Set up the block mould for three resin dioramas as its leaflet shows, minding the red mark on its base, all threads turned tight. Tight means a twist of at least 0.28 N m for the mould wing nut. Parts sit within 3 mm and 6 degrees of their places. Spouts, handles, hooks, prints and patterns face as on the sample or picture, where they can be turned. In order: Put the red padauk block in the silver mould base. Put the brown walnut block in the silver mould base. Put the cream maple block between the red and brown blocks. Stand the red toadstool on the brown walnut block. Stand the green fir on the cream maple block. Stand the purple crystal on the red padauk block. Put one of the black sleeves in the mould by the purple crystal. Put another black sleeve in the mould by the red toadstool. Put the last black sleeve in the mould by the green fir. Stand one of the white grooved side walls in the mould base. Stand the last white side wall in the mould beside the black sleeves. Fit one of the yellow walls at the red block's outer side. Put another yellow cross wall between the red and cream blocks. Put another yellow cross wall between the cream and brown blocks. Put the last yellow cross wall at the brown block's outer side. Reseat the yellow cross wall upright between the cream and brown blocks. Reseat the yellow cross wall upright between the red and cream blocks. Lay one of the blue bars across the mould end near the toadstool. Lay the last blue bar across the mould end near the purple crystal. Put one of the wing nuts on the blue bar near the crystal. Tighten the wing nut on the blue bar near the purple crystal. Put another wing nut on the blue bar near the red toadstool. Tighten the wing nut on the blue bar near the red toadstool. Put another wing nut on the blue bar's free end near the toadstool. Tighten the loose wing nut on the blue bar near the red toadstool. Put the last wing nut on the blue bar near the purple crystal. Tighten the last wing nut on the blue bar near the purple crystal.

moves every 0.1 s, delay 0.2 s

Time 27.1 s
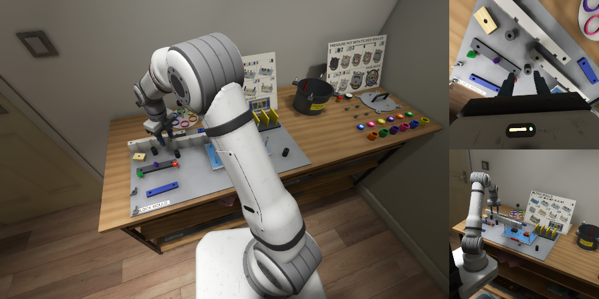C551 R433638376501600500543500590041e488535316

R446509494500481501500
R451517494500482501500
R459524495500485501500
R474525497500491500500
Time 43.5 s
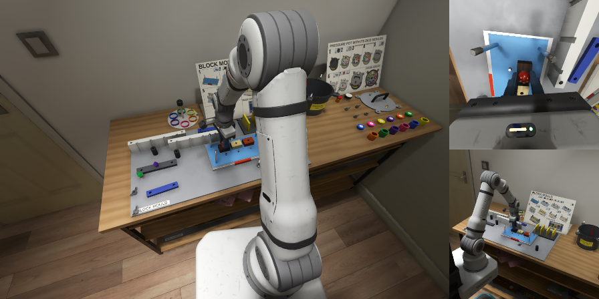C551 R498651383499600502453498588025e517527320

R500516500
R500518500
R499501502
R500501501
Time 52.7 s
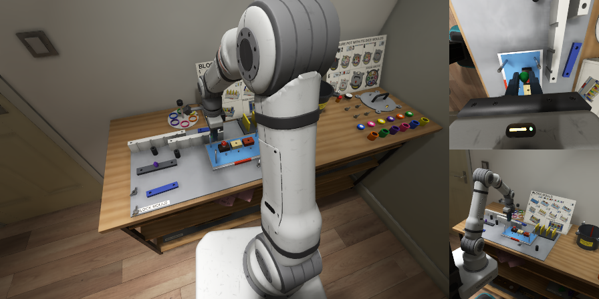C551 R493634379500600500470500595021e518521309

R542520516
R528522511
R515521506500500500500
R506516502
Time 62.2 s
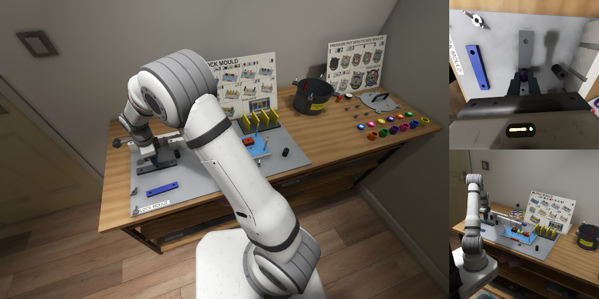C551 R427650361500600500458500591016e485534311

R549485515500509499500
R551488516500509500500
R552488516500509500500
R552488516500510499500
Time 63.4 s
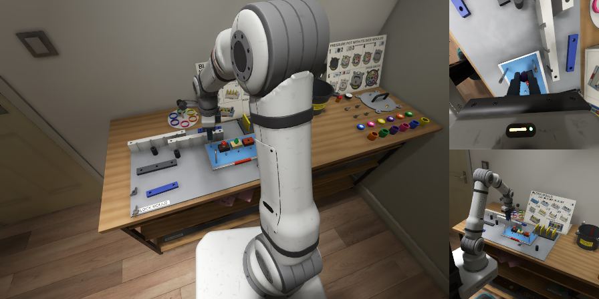C551 R489634380500600499497501600016e517521310

R552502517500510500500
R552505516500510500500
R548512515500509499500
R540519512500508499500
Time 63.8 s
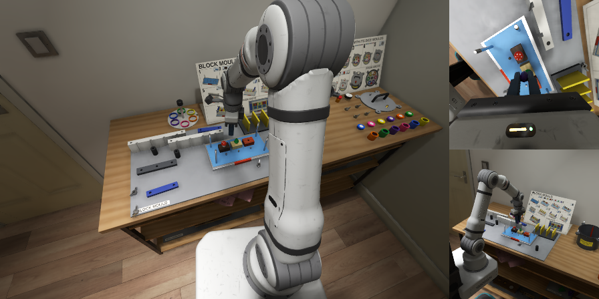C551 R511635387499600500512500599016e526522313

R526522508
R513521504500502500500
R504515501
R501510500
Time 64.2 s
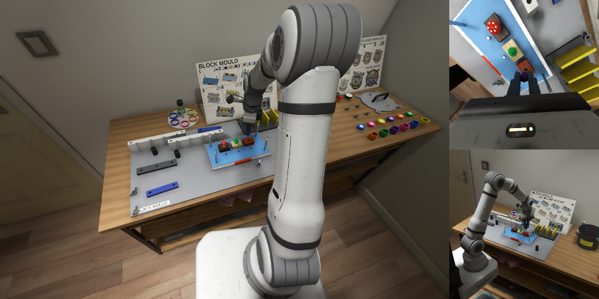C551 R526642391500600500521501598016e530526320

R500505500
R500503500
hold
hold
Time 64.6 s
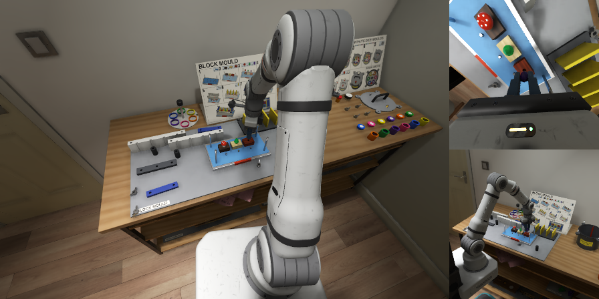C551 R526646391500600500521500598016e530527322

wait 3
R500501500
R500503500
R500505499
R500506499501500501500
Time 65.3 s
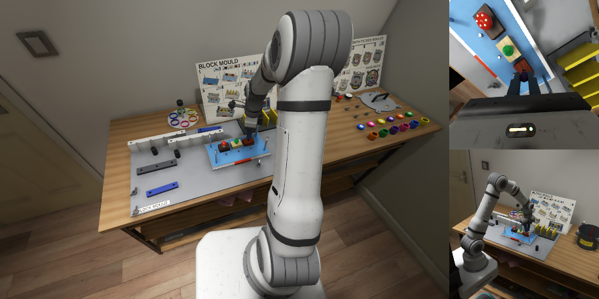C551 R526647391500600500521500598016e530527322

R500506500
R500506500
R500506500
R500506500
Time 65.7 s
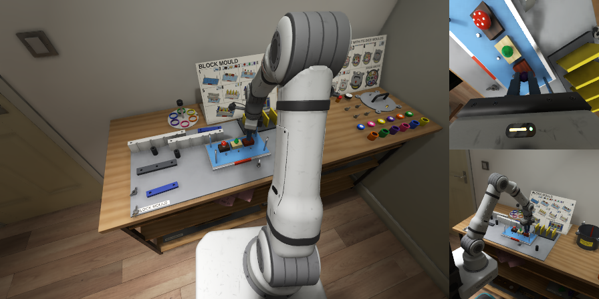C551 R526649391499600501521500598016e530528323

R500506500
R500506500
R500507500
R500510500
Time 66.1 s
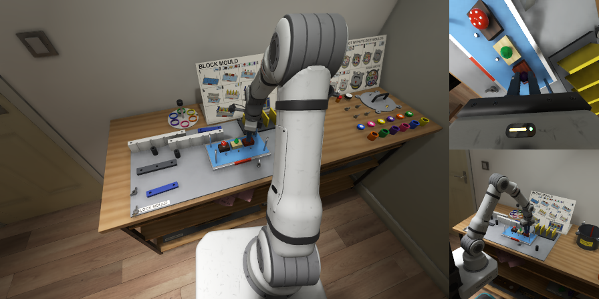C551 R526651392499600501521500598016e530529325

R500512499
R500515499
R500517500499500500500
hold
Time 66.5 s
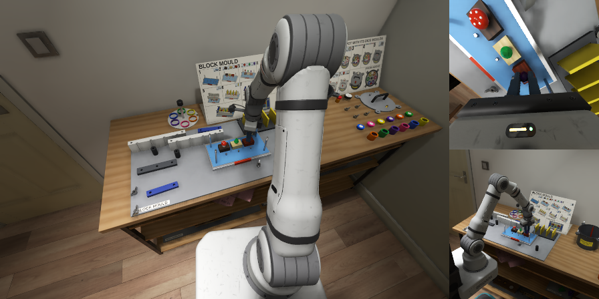C551 R526651392499600501521499598016e530529325

R500501502
R500501501
hold
hold
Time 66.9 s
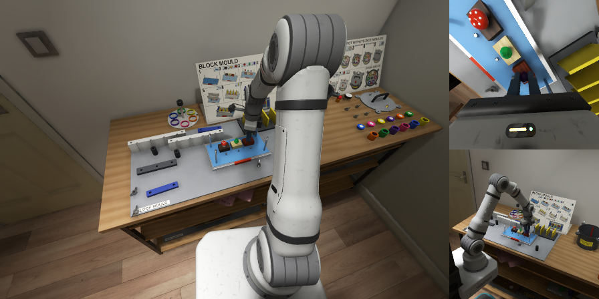C551 R526651392499600500521500598016e530529324

hold
hold
R500500500
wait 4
R500500500500500500510
R500500500500500500507
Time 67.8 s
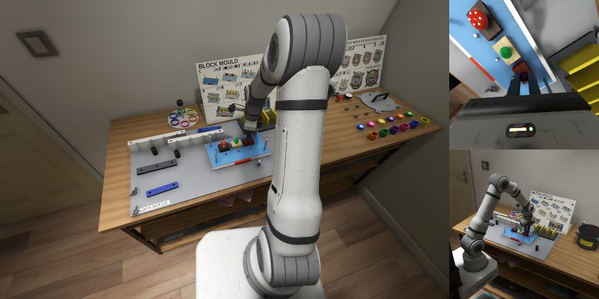C551 R526651392499600500521500598016e530529324

hold
hold
hold
hold
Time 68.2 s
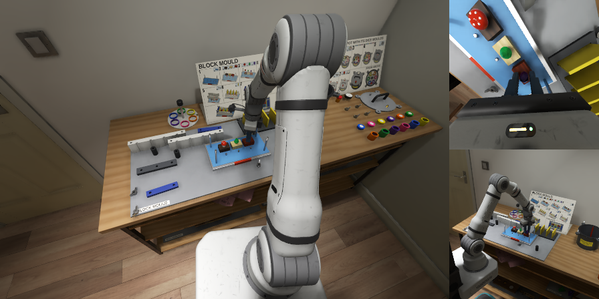C551 R526651392499600500521500598023e530529324

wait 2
R500492499
R501482498
R504469498
R510461497500500500513
R524466492
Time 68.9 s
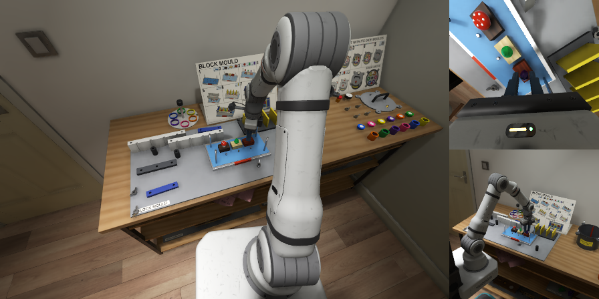C551 R527646391499600500521500598023e530526320

R539477486
R550487483
R553495482
R551508483500500499500
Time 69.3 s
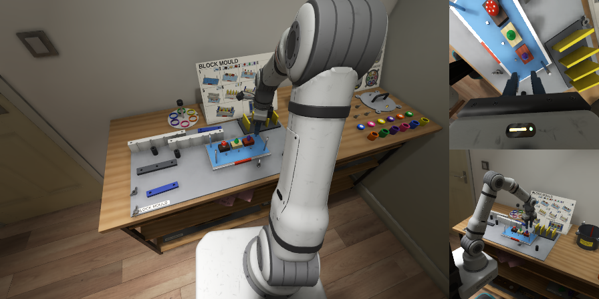C551 R536634388499600500521500598033e534522313

R548521484
R543531486
R537534488
R524530492
